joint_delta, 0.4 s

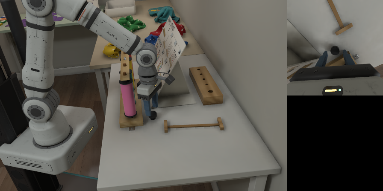R joints -16 12 119 0 49 -154, 469 113 48, 0 0 -100, -17 -99 0, 51. Torso joints 332. Camera 734 -673 623, -30 80 -53, 95 29 -9

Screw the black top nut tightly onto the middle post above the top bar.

R500525517500458501477
